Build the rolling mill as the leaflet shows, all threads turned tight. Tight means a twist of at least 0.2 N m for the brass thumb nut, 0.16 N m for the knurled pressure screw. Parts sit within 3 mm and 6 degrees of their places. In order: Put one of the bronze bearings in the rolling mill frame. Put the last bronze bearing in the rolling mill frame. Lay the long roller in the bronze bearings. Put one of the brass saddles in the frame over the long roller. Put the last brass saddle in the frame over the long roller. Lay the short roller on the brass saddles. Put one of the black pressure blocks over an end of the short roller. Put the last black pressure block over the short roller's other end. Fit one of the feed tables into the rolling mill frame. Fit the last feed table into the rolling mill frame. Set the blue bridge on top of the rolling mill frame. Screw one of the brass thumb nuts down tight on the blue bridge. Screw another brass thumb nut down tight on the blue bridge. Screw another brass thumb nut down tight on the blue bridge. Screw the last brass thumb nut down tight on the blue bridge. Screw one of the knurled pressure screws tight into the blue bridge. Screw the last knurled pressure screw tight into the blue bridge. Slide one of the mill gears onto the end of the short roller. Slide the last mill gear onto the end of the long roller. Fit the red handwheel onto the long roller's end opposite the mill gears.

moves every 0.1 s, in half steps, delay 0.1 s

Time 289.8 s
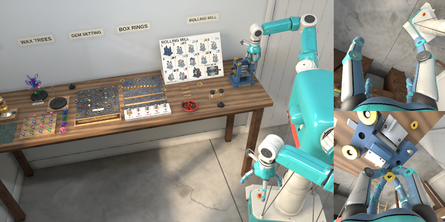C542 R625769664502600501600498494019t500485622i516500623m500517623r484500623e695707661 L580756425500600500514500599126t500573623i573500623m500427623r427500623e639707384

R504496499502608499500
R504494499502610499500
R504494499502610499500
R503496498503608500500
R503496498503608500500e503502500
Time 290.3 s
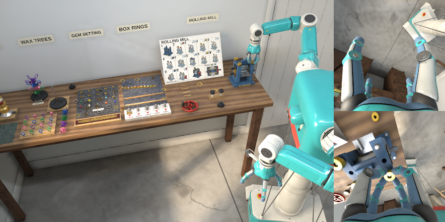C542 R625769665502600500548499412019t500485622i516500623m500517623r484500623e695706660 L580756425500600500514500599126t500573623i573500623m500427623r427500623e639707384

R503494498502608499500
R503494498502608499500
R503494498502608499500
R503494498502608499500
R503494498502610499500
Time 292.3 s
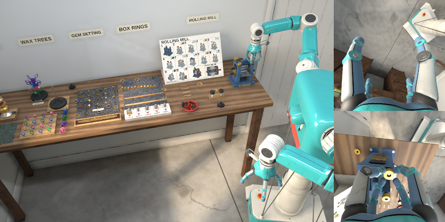C542 R625767664502600501461501408027t500480622i520500623m500521623r480500623e696706660 L580756425500600500514500599126t500573623i573500623m500427623r427500623e639707384

R500498500497390500500t500499501i502500500r498500500
R503498500498390501500t500499501
R503498500498390501500
R502498499497390500500t500499500
R500498500497390500500
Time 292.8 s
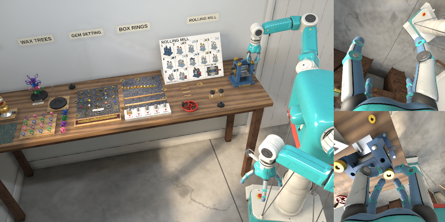C542 R625768664502600501558499419030t500479623i522500623m500522623r478500623e696706660 L580756425500600500514500599126t500573623i573500623m500427623r427500623e639707384

R500496500498390501500
R502496499498390501500e502508503
R502498499497390500500
R500498500497390500500
R501498502497390500500
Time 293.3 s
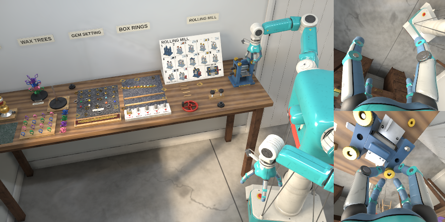C542 R625767664502600501600497508031t500478623i522500623m500522623r478500623e696707661 L580756425500600500514500599126t500573623i573500623m500427623r427500623e639707384

R503498500497390500500
R502498499496392501500
R500498500496390501500
R500498500498390501500
R500498500498390501500
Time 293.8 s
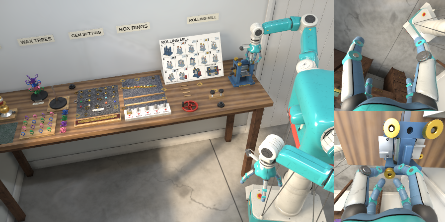C542 R625767664502600500545499589031t500478623i522500623m500522623r478500623e696707661 L580756425500600500514500599126t500573623i573500623m500427623r427500623e639707384

R503500500497390500500
R501500502497390500500
R500500500497390500500e500508503
R500500500498390501500
R502500499498398501500
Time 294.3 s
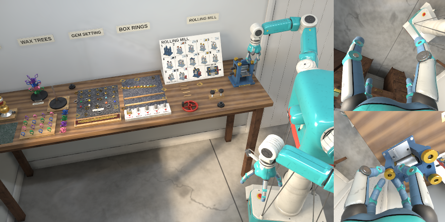C542 R625768664503600500448501585031t500478623i522500623m500522623r478500623e696708661 L580756425500600500514500599126t500573623i573500623m500427623r427500623e639707384

R502498499497436500500
R502498499499476498500
R500498500500496500500
hold
Rt500503500i496500500m500495500r504500500
R503498500500504500500t500504500r505500500
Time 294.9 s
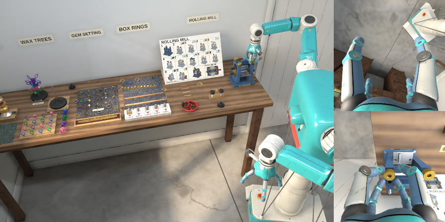C542 R625768664502600500419502559031t500478623i522500623m500522623r478500623e696708661 L580756425500600500514500599126t500573623i573500623m500427623r427500623e639708384

R501498502500510500500t500504500i496500500m500494500
R500498500500520500500t500504500i495500500m500499499r505500500
R502498499500532500500t500504500i500500501r505500500
R502498499503558500500t500507497i489500495m500486494r512500495
R500498500503582500500t500521487i469500478m500466478r531500478
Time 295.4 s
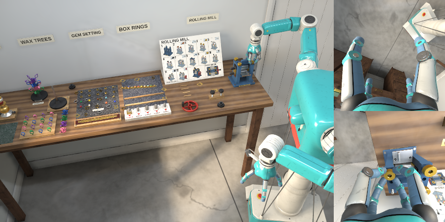C542 R625768664502600500429502570024t500483623i519500624m500520623r482500624e696708661 L580756425500600500514500599126t500573623i573500623m500427623r427500623e639708384

R500498500503594500500t500531474i457500457m500455457r542500457
R500498500503596500500t500533470i456500452m500454451r543500452
R502502499502596499500t500528475i459500457m500458455r541500456
R502504499500596500500t500528475i459500456m500458454r541500455e500504503
R502504499500596500500
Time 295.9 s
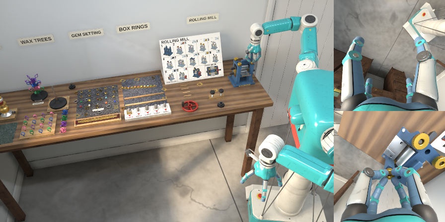C542 R625768664502600501504499600013t500488620i515500621m500514622r486500622e696707661 L580756425500600500514500599126t500573623i573500623m500427623r427500623e639708384

R502504499502596499500
R502504499502598499500
R503502500502596499500
R503502500502596499500
R503502500503596498500
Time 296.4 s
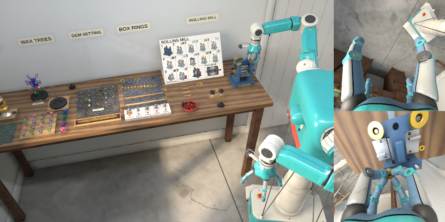C542 R625768664502600500581499559013t500488620i515500621m500514622r486500621e696707661 L580756425500600500514500599126t500573623i573500623m500427623r427500623e639707384

R503502500503598498500
R503502500502594499500
R503502500502580499500
R503502500502564499500
R503502500502558499500e500506503
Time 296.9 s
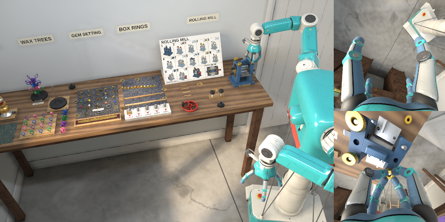C542 R625768664502600500598498478013t500488620i515500621m500514622r486500621e696706660 L580756425500600500514500599126t500573623i573500623m500427623r427500623e639707384

R503502500502556499500
R503502500503554498500
R503502500503556498500
R503502500502556499500
R503502500502556499500
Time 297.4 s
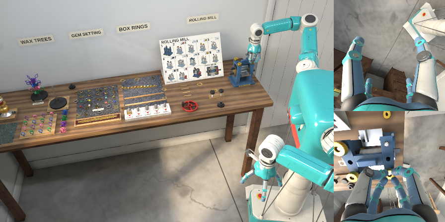C542 R625768664502600501573499432013t500488620i515500621m500514622r486500621e696707661 L580756425500600500514500599126t500573623i573500623m500427623r427500623e639707384

R503502500500556497500
R503502500500554497500
R504502499502554499500
R504502499502556499500
R504502499500556497500
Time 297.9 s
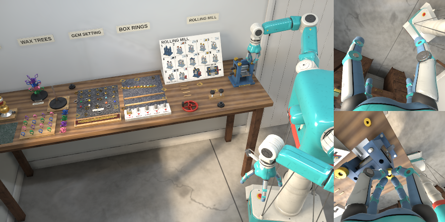C542 R625768664501600500531500405013t500488620i515500621m500514622r486500621e696706660 L580756425500600500514500599126t500573623i573500623m500427623r427500623e639707384

R504502499500556497500
R503502498503556498500
R503502498503556498500
R504502499500556497500
R503502500500554497500
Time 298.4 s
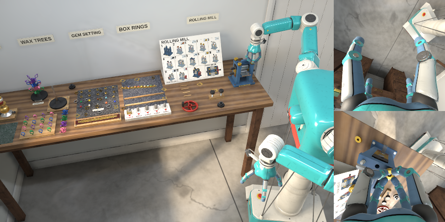C542 R625768664501600501479501402013t500488620i515500621m500514622r486500621e696705660 L580756425500600500514500599126t500573623i573500623m500427623r427500623e639707384

R503502498500542497500
R504502499500528497500
R500498500500496500500
hold
hold
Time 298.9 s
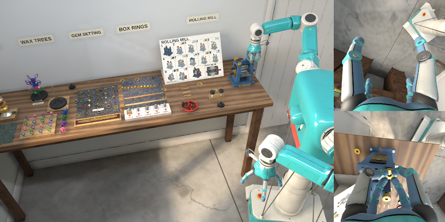C542 R625768664502600500454501411013t500488620i515500621m500514622r486500621e696705660 L580756425500600500514500599126t500573623i573500623m500427623r427500623e639707384

hold
hold
R500498500500508500500
R500498500500516500500
R500498500502520499500
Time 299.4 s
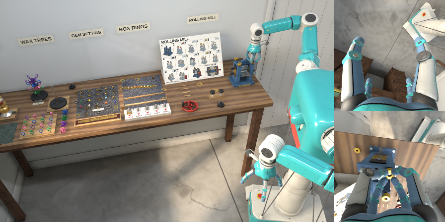C542 R625768664501600500452501412013t500488620i515500621m500514622r486500621e696705660 L580756425500600500514500599126t500573623i573500623m500427623r427500623e639707384

R500498500502522499500
R500498500500518500500
R500498500500512500500
R500498500500510500500
R500498500500510500500
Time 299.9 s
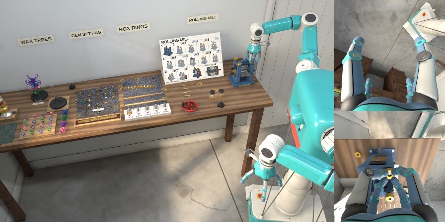C542 R625768664501600500442501419013t500488620i515500621m500514622r486500621e696705660 L580756425500600500514500599126t500573623i573500623m500427623r427500623e639707384

R500498500502512499500
R500498500502512499500
R500498500500510500500
R500498500500510500500
R500498500500500500500
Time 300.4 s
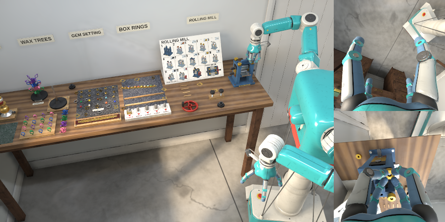C542 R625768664501600500437501422013t500488620i515500621m500514622r486500621e695705660 L580756425500600500514500599126t500573623i573500623m500427623r427500623e639707384

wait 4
R500496500r541500456
Rt500522482i465500468m500464467r535500468
Rt500506496i485500490m500485490r515500490
R500490500t500491503i506500501m500506501r493500501
R500470500500498500500t500487503i510500502m500511502r489500502
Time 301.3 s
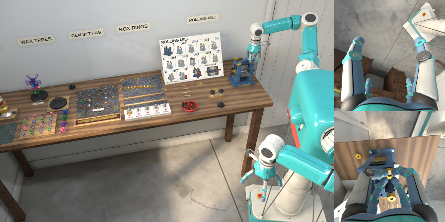C542 R625768664501600500438501422013t500488620i515500621m500514622r486500621e695705660 L580756425500600500514500599126t500573623i573500623m500427623r427500623e639707384

R501444504500490500500t500486503i512500502m500513502r487500502
R503426523500462500500t500493502i508500502m500508502r492500502
R504418548500432500500t500499500i503500500
R504434568500414500500t500501500
R504456580500406500500i499500500r501500500
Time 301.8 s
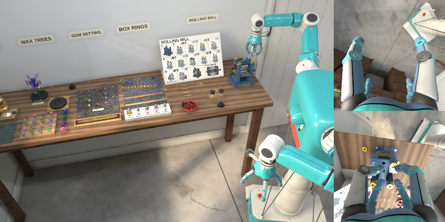C542 R625753670501600500461501408037t500475623i525500623m500525623r475500623e696704660 L580756425500600500514500599126t500573623i573500623m500427623r427500623e639707384

R502480584498404501500r501500500
R503500582498404501500
R502522574501402502500
R500538566501402502500
R497550555501402502500
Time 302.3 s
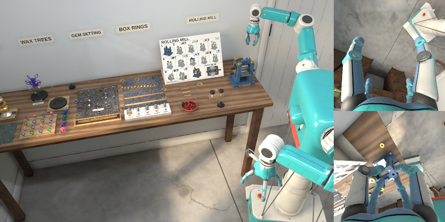C542 R626750691501600500546499411036t500476623i524500623m500525624r476500623e691709662 L580756425500600500514500599126t500573623i573500623m500427623r427500623e639707384

R494558545501402502500
R493568533501402502500
R494576525500402500500
R494582515500404500500
R492588509501404502500
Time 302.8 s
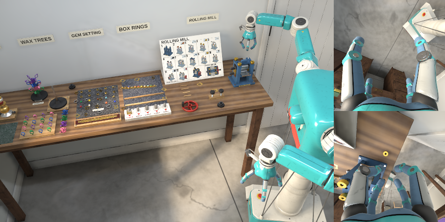C542 R624767702501600500598499483036t500476623i524500623m500525624r476500623e686714665 L580756425500600500514500599126t500573623i573500623m500427623r427500623e639707384

R490594500501408502500
R491594495501416502500
R493580491500436500500
R495560491500458500500
R498530494501478502500
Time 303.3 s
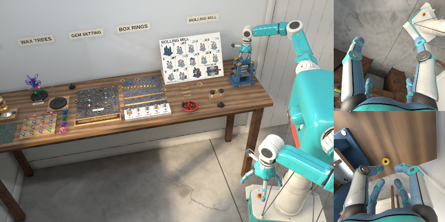C542 R621792702501600500582499557036t500476623i524500623m500525624r476500623e682720667 L580756425500600500514500599126t500573623i573500623m500427623r427500623e639707384

hold
R500496500500500500500
hold
hold
hold
